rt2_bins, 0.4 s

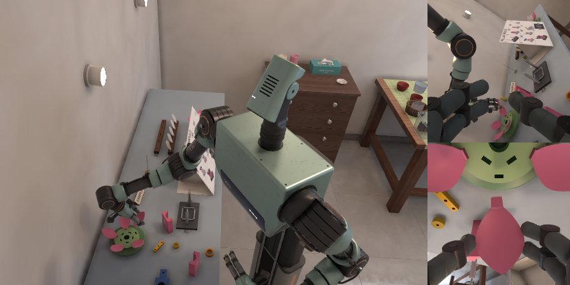R 316 -439 926, -50 -3 -86, 9 -100 -2, 45, tips 0 -31 145, 12 31 147, -12 31 146. L 140 13 1097, -15 -99 -8, -46 14 -88, 20, tips 0 19 145, 12 -18 147, -12 -18 146. Base. Camera 600 551 2192, -42 -64 -64, -86 51 5

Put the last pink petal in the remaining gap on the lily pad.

0 130 129 106 126 131 124 193 128 128 128 128 128 128 128 128 128 128 128 128 128 128 128 215 128 128 128 128 128 128 128 128 128 128 128 128
